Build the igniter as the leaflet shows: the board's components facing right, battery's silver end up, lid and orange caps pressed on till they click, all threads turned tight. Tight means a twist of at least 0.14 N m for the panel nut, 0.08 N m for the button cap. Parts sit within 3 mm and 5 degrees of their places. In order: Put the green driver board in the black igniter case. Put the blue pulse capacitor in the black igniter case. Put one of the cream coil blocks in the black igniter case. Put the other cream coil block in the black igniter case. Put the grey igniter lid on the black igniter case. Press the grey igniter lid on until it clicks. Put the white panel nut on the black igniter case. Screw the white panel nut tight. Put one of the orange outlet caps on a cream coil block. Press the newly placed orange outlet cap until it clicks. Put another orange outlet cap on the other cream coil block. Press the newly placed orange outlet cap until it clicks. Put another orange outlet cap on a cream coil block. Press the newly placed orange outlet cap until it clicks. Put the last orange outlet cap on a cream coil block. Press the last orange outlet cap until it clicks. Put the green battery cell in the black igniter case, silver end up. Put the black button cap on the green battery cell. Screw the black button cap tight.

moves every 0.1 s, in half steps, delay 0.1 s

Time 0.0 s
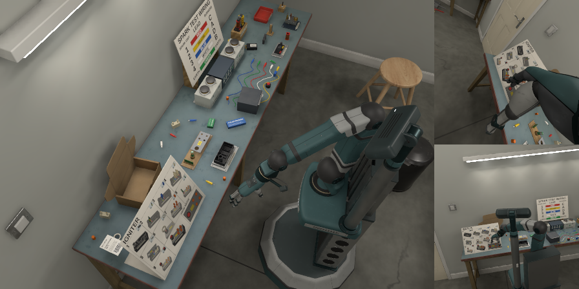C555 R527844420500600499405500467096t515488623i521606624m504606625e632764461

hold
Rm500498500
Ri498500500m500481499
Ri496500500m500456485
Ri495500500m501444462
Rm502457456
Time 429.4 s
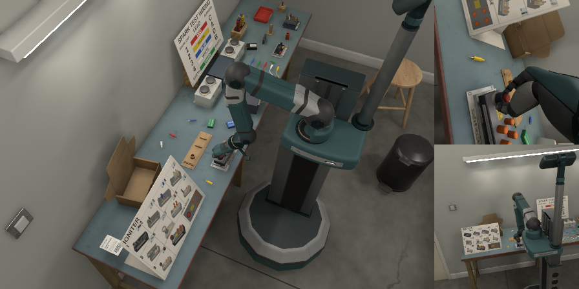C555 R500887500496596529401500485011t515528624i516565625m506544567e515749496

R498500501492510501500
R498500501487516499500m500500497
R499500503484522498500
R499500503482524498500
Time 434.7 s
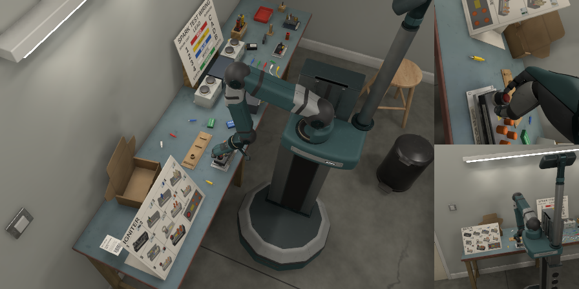C555 R500887500496595529401500485020t515522624i515571625m506543574e515749496

Rt500503500
Rt500503500i500496500
Rt500503500i500495500
Rt500503500i500501500
Rt500502500i500497499
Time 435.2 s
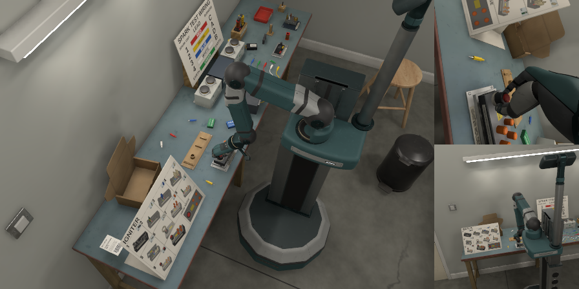C555 R500887500496595529401500485014t515526624i515567625m506543574e515749496

Rt500508498i501490497m500500498
Rt501515496i502483495m500500497
Rt501518495i503481494m500500497
Rt502519495i503481494m500500497
Rm500500497
Rt502519494m500500497
Ri503481494m500500497
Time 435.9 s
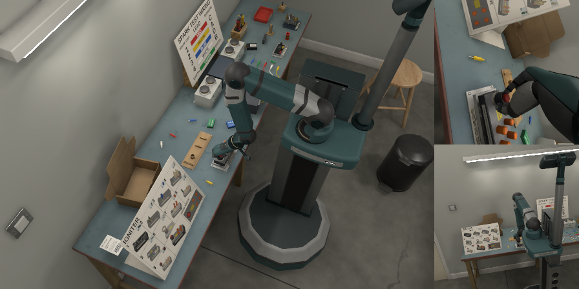C555 R500887500496595529401500485012t515527624i515564625m507544569e515749496

Rt502520494m500500497
Rt502519494m500500497
R500500500498502501500m500500497
R500500500494508500500
R500500500489514500500m500501498
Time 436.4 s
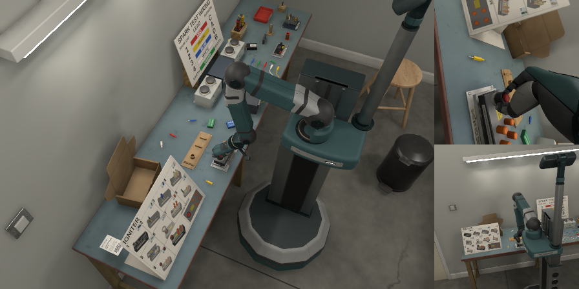C555 R500887500496596528401500486012t515527624i515564625m507544565e515749496

R499500503487518499500
R499500503484522498500
R500500504482524498500
R500500504481526501500
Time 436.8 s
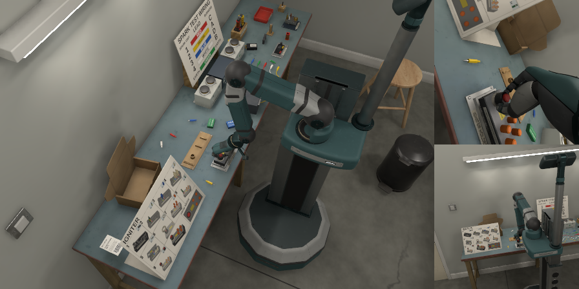C555 R500888500500598518400500500012t512527624i515564625m507545564e516748497

R500500504481526501500t506520494m500500499
R502500506484526502500
R502500506484526502500t509520494
R502500506484526502500
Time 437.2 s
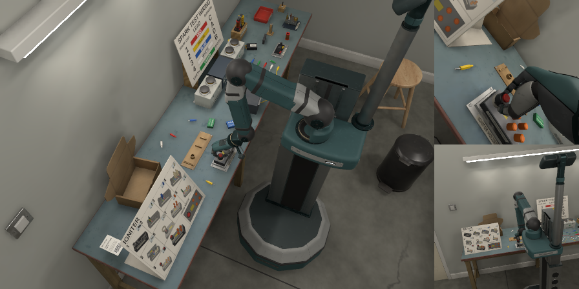C555 R500888500501600505402500519012t510527624i515564625m507545563e517747499

R502500506484526504500t511521494
R502500506485526506500
R504500505485524506500
R504500505489520504500
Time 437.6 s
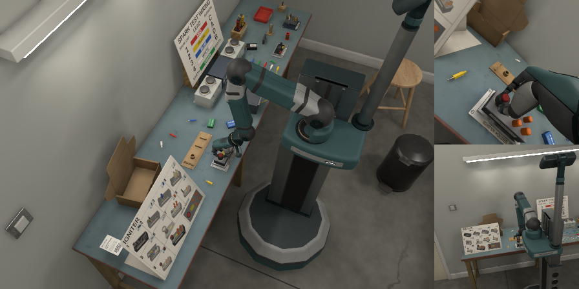C555 R500887500497600494407500536012t510527624i516564625m507545563e517748500

hold
R502500506498504501500t513521494i502482494
hold
hold
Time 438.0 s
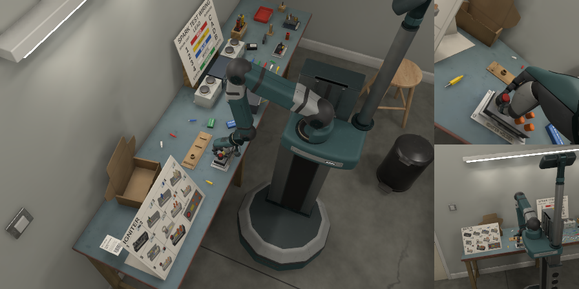C555 R500887500495599490409499542012t510527624i516564625m507545563e517749501

Rt511516496i502486496
R503500503t504505499i501495499
Rt500499500i500501500
Rt500497500i499503500
R501500504t500495500i499504500
Rt503491500i499509499m500499505
